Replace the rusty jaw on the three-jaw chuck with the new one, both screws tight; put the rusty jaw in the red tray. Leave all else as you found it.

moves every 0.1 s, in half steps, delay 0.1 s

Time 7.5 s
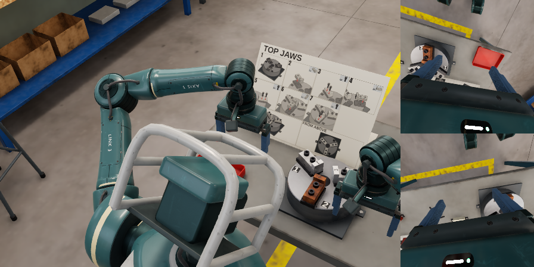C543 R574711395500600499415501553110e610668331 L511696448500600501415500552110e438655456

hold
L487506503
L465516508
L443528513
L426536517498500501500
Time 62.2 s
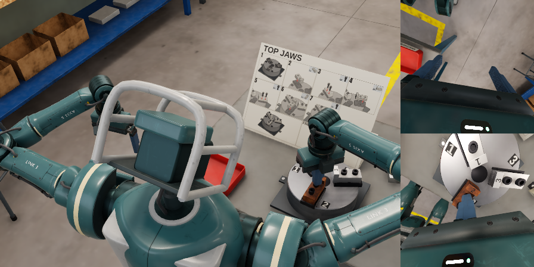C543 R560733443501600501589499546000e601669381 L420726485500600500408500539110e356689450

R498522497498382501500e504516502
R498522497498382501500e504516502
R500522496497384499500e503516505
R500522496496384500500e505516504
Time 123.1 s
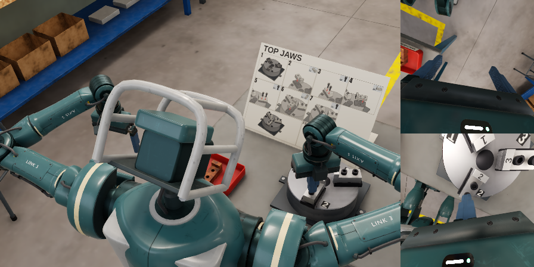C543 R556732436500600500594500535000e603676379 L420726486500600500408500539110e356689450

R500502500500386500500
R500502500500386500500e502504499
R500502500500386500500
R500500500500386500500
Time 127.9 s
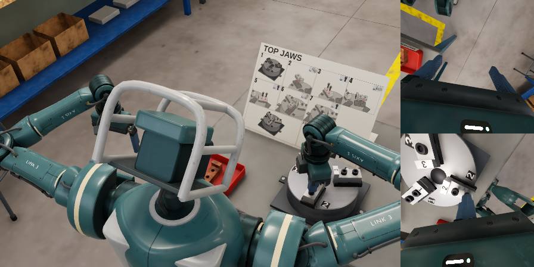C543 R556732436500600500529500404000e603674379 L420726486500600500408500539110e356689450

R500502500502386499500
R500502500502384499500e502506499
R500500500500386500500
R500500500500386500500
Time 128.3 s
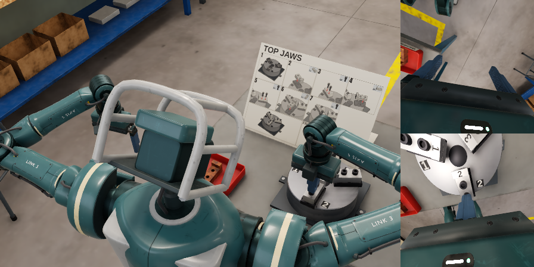C543 R555732436500600500592500460000e603675379 L420726486500600500408500539110e356689450

R500502500500384500500
R500502500502384499500e500504500
R500502500502386499500
R500500500499386498500
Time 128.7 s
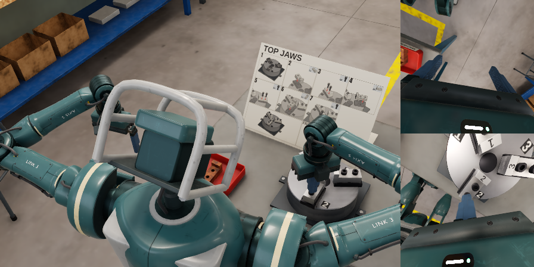C543 R555733436500600501589500545000e604677378 L420726486500600500408500539110e356689450

R500502500499386498500
R500502500500388500500e500502500
R499500498500386500500
R500500500500386500500
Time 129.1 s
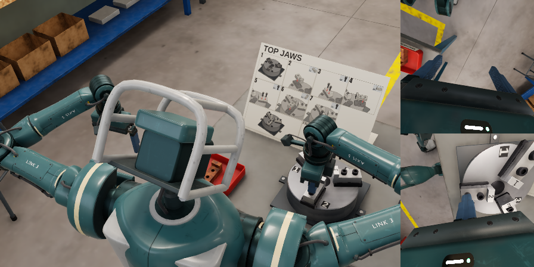C543 R555733436500600500522500597000e604679379 L420726486500600500408500539110e356689450

R500502500500386500500
R500502500500386500500e501506502
R500500500500384500500
R500502500500384500500
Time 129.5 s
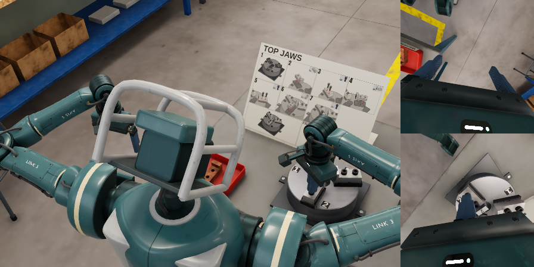C543 R555733436500600500439500579000e604680379 L420726486500600500408500539110e356689450

R500502500500386500500e499504503
R500500500502386499500
R500500500502386499500
R500504500499396498500
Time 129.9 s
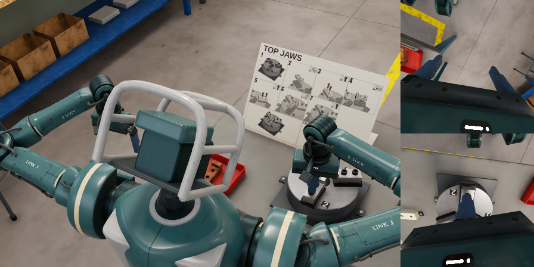C543 R555733436500600500400500505000e604682380 L420726486500600500408500539110e356689450

R500512500499450498500
R500520500500512500500e501498497
R500520500500564500500
R500520500498598501500
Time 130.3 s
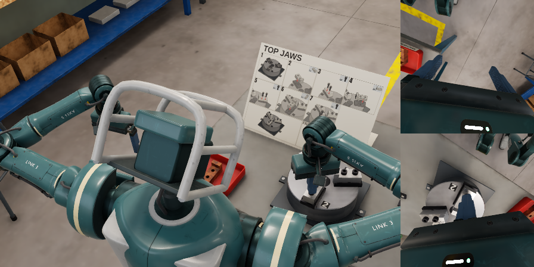C543 R555734436501600500400501503000e604682380 L420726485500600500408500539110e356689450

R502520499499610503500
R502520499499612503500
R502520499498614501500e501496497
R502520499498614501500
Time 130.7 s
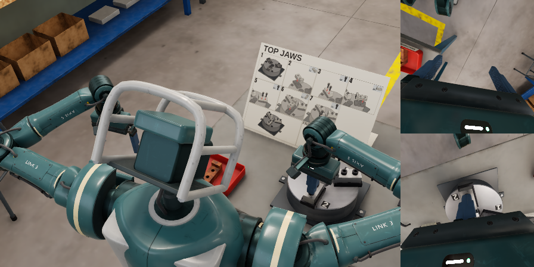C543 R555734437500600500436500576000e604681380 L420726485500600500408500539110e356689450

R502520499498614501500
R502520499498614501500
R502520499498612501500e502500496
R503520498498614501500e501494495
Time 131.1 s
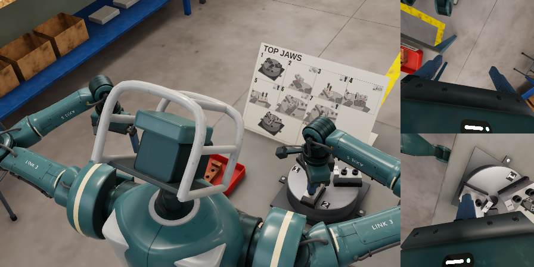C543 R555734437500600501515499599000e604680379 L420726485500600500408500539110e356689450

R503520498498614501500
R503520498498614501500
R502520496499612503500
R502520496499612503500e500498496
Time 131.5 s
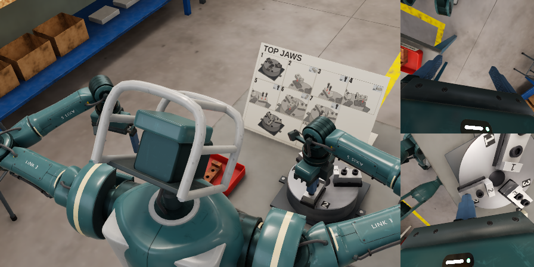C543 R555734437500600501584499555000e604679379 L420726486500600500408500539110e356689450

R502520496498614501500e499492498
R502520496497614502500
R502520496497616502500
R501520497498614501500
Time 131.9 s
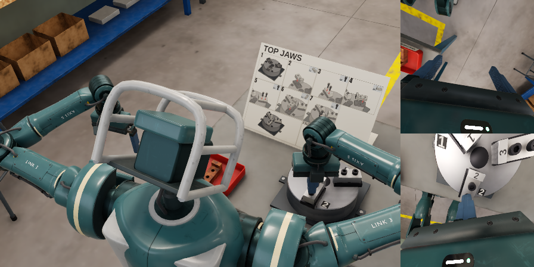C543 R555734437500600501596500472000e604678379 L420726486500600500408500539110e356689450

R501520497498612501500e500496500
R501520497498612501500e498494501
R501520497498614501500e500496500
R501520497498614501500
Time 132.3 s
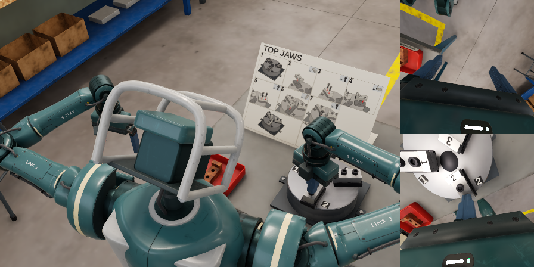C543 R556734437501600501544501410000e603676379 L420726485500600500408500539110e356689450

R501520497499614503500
R499520498499608503500
R497520499498568501500
R498520501498526501500
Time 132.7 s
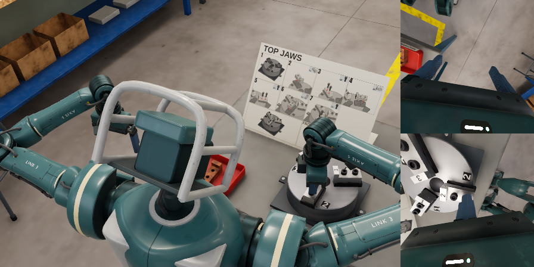C543 R556734436501600500476501403000e603675379 L420726485500600500408500539110e356689450

hold
hold
R497500502
R497482502498494501500
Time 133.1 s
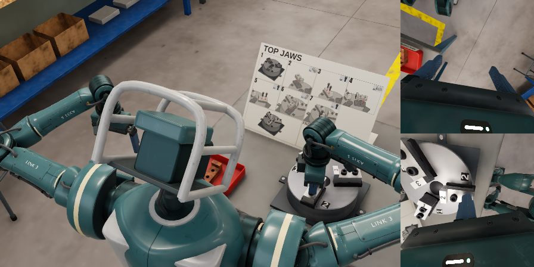C543 R556734436501600500473500404000e603675379 L420726486500600500408500539110e356689450

R500480504500454500500e497488499
R504490507502410499500e500498500
R507500508500390500500e501506502
R507502508500386500500e501508502
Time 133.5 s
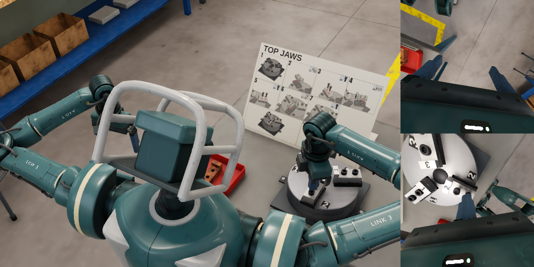C543 R556731438501600500530500404000e603675379 L420726486500600500408500539110e356689450

R505500509500386500500e502508503
R504500507500388500500e502508503
R505502509500384500500e502508503
R505500509502384499500e503510501
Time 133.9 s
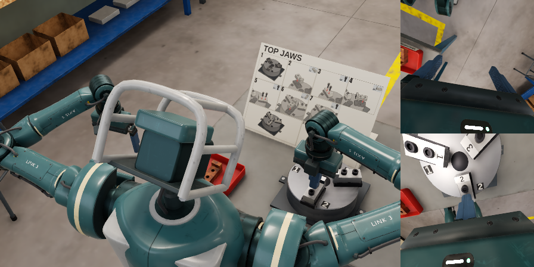C543 R558731439500600500592500462000e603676380 L420726486500600500408500539110e356689450

R504500507502386499500e501508502
R506500506500388500500e500510504
R507502508500386500500e500508504
R505502509500386500500e500506504
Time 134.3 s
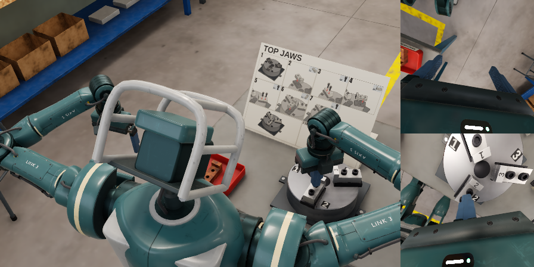C543 R559731441500600500589500546000e603678381 L420726486500600500408500539110e356689450

R504502507502386499500e501506502
R504502507502384499500
R503500505500386500500
R502500503499386498500
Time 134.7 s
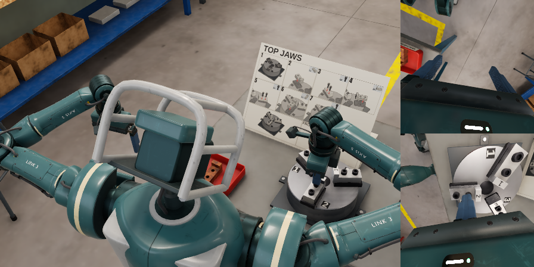C543 R560731442499600500522500598000e604680382 L420726486500600500408500539110e356689450

R501502502500386500500e501506502
R500502500500386500500
R500502500500386500500
R500502500500386500500e499502503
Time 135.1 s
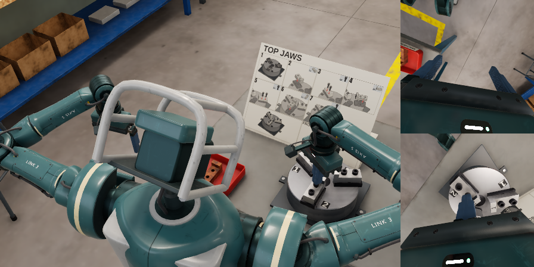C543 R560731443499600500439500579000e604682382 L420726486500600500408500539110e356689450

R500502500502386499500
R500502500502384499500
R502502499499386498500
R500502500500398500500
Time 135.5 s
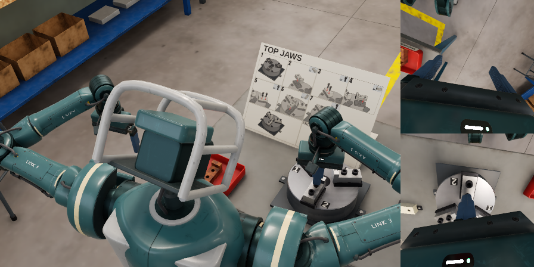C543 R560732443500600500400500504000e604683383 L420726486500600500408500539110e356689450

R500512500500450500500e500502500
R500520500500510500500
R500520500500564500500
R502520499498598501500
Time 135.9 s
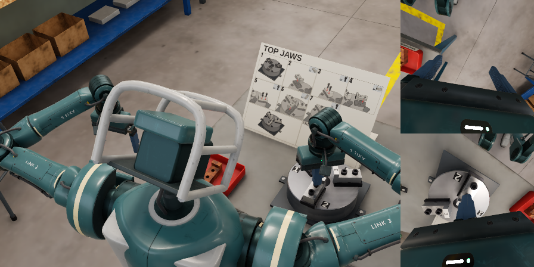C543 R560732443500600501400500503000e604683382 L420726485500600500408500539110e356689450

R502520499498610501500e498498501
R502520499498614501500e501498497
R502520499498614501500e501498497
R502520499498612501500
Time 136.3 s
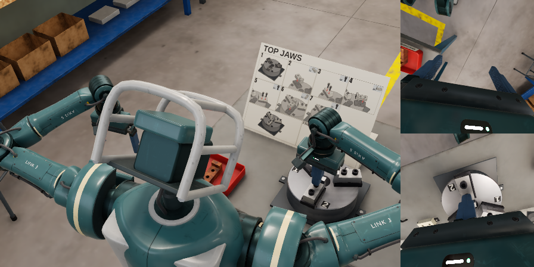C543 R559732443500600501435500576000e604682382 L420726485500600500408500539110e356689450

R502520499498614501500
R503520498498612501500
R503520498498616501500e501500497
R503520498498614501500e501494495
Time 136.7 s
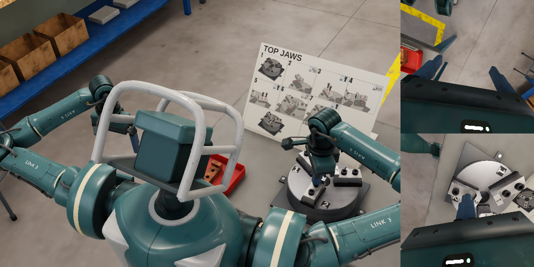C543 R559732443500600501514499599000e604681382 L420726486500600500408500539110e356689450

R503520498498614501500
R502520496497614502500
R502520496497614502500
R502520496498614501500
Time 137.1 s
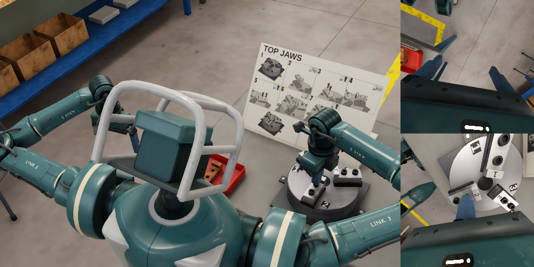C543 R559732443500600501584500554000e604680382 L420726486500600500408500539110e356689450

R502520496498612501500e501496495
R502520496498612501500e501494495
R501520495497614502500e500500500
R501520495497616502500
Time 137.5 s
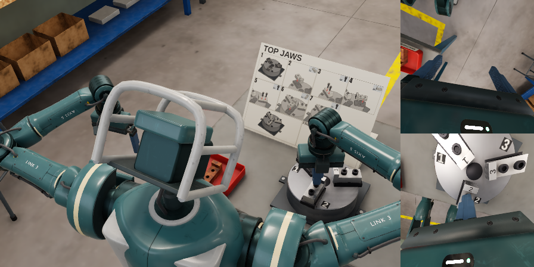C543 R560733443500600501596500473000e603679382 L420726486500600500408500539110e356689450

R501520495498614501500
R500520496498612501500e498496501
R500520496498614501500e498494501
R500520496497614502500e500498500
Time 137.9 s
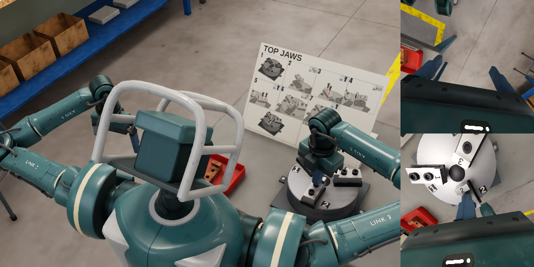C543 R560733443501600502543501410000e603677381 L420726485500600500408500539110e356689450

R500520496497612502500e499498503
R500520496498606501500e498498504
R499520498498566501500
hold
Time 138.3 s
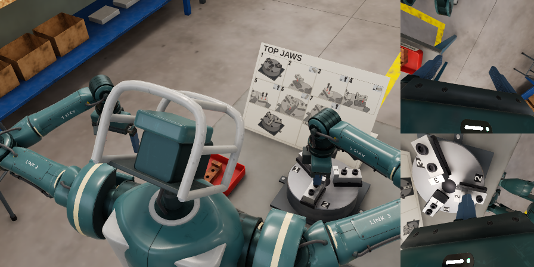C543 R560733443501600501475501403000e603676381 L420726485500600500408500539110e356689450

hold
R499520498498502501500
hold
R499516498
R499504498
R499492498498494501500
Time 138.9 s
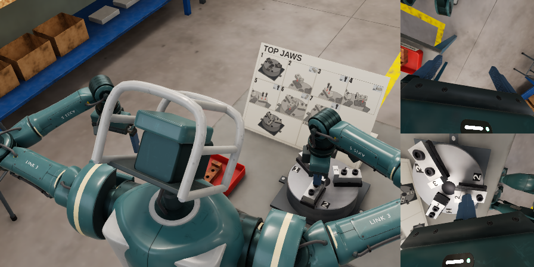C543 R560733443501600501474501404000e603676381 L420726486500600500408500539110e356689450

R499490498498454501500
R500494500500410500500
R500500500500392500500
R500502500500388500500e502504499
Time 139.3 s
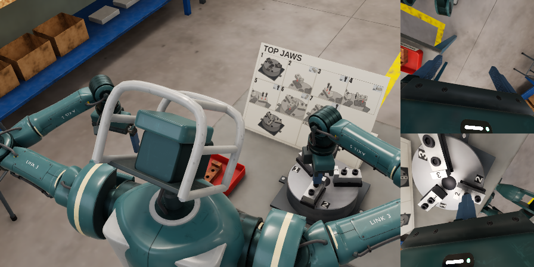C543 R560731443500600500519500402000e603677382 L420726486500600500408500539110e356689450

R500502500502386499500
R500502500502390499500
R500502500500390500500
R500500500500388500500e500502500
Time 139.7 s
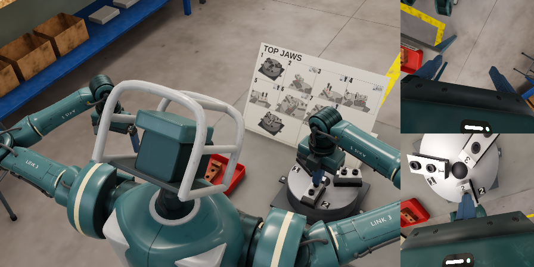C543 R560732443500600501587500450000e603679381 L420726486500600500408500539110e356689450

R500500500500388500500
R500500500500386500500
R500502500500388500500
R500502500502388499500e500504500
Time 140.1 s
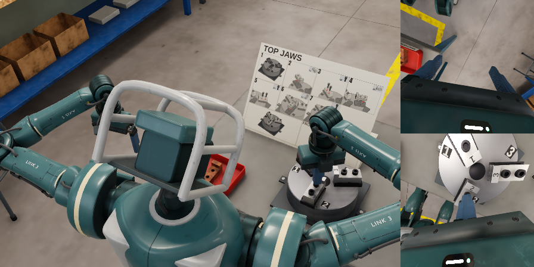C543 R560731443499600500594500534000e604680382 L420726486500600500408500539110e356689450

R500502500502388499500
R500500500500388500500
R500500500500386500500
R500502500500388500500e502502499
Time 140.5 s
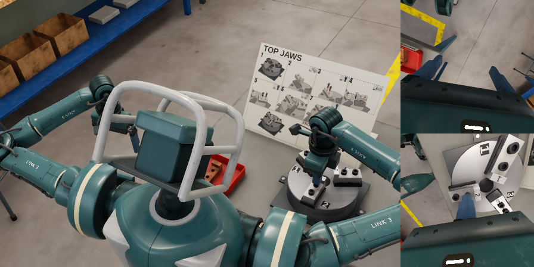C543 R560732443499600500536500593000e604682382 L420726486500600500408500539110e356689450

R500502500502390499500
R500502500502390499500
R500502500499386498500
R500500500499386498500e501502502
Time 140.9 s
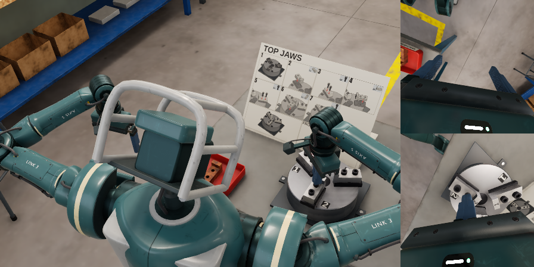C543 R560732443500600500453500588000e604683382 L420726486500600500408500539110e356689450

R500500500500388500500
R499500498500388500500
R500502500500386500500
R500504500500396500500e500500500
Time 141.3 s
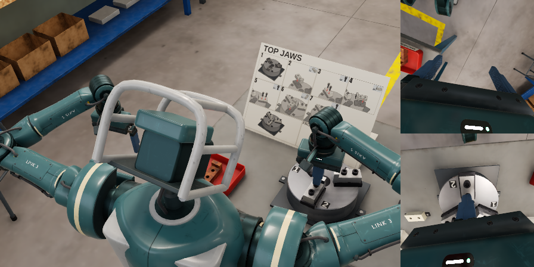C543 R560732442500600500403500522000e604685383 L420726486500600500408500539110e356689450

R500512500500450500500
R500520500500512500500
R500520500500564500500
R500520500498598501500
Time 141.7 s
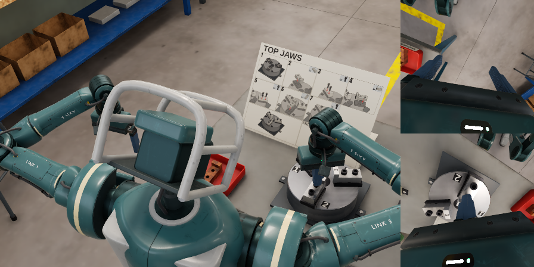C543 R560733442500600500400500501000e604684382 L420726485500600500408500539110e356689450

R500520500498612501500
R503520501498616501500
R503520501498614501500e501498497
R503520501498612501500e501496497
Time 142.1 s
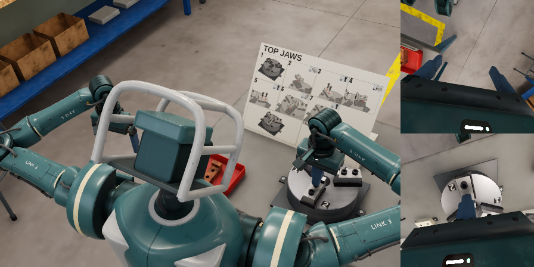C543 R559733443500600500433500574000e604683382 L420726485500600500408500539110e356689450

R504520500498614501500e501500497
R504520500498614501500e501500497
R504520500498616501500e501500497
R505520497498614501500e501502497
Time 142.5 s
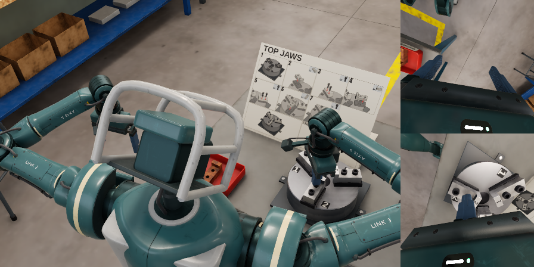C543 R559733443500600501511499599000e604682382 L420726485500600500408500539110e356689450

R505520497498614501500e501502497
R505520497497614502500e501502497
R504520495497612502500e501502497
R504520495498614501500e501502497
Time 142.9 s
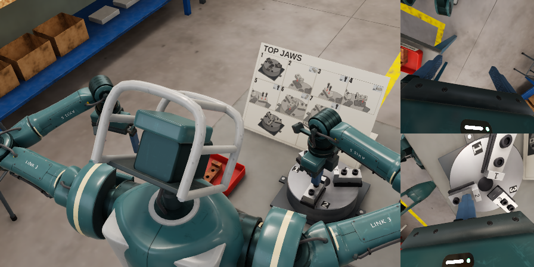C543 R559733443499600501582500557000e604681382 L420726486500600500408500539110e356689450

R504520495497614499500
R503520493497616502500
R501520495497614502500e500500500
R501520495497612502500e498494501
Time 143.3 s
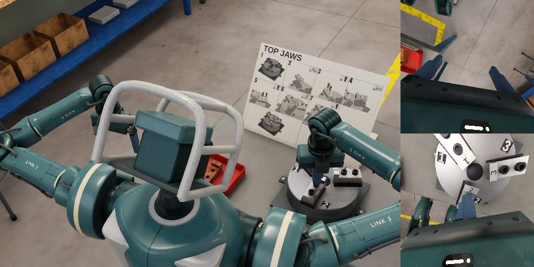C543 R560733443500600502597500475000e604680382 L420726486500600500408500539110e356689450

R501520495497612502500
R500520493497614502500
R499520494498614501500
R500520496497614499500
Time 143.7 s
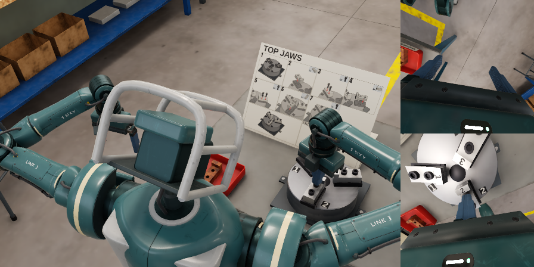C543 R560733443500600502546501411000e603679381 L420726486500600500408500539110e356689450

R498520497497612502500e498494504
R498520497497606502500
R498520497497566502500
R499520498498524501500
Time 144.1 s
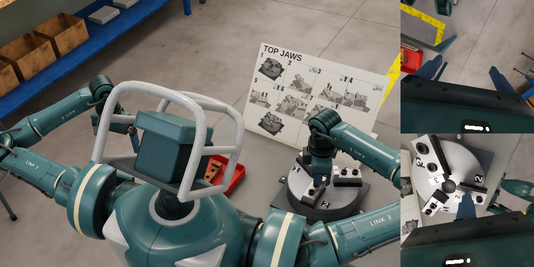C543 R560733443501600501471501404000e603678382 L420726485500600500408500539110e356689450

hold
hold
R499506498
R499492498498494501500
